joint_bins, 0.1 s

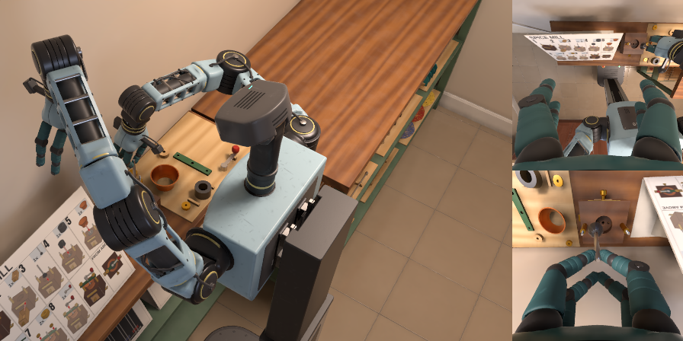R joints 92 25 -79 105 84 -99 -12, 455 -37 260, 19 1 -98, 0 100 1, 1, tips 19 -8 130, 19 9 131, -19 5 130, -19 -4 131. L joints 170 24 -138 70 -27 115 -61, 377 213 583, 0 0 -100, 0 -100 0, 112, tips 19 66 131, 19 -66 131, -19 -66 131, -19 66 131. Torso joints 772. Base. Camera -318 835 1572, 27 -59 -76, -85 -51 9

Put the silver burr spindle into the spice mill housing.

123 127 124 127 122 133 128 0 128 128 128 128 128 128 128 128 128 128 128 128 128 128 128 128 128 128 128 255 128 128 128 128 128 128 128 128 128 128 128 128 128 128 128 128
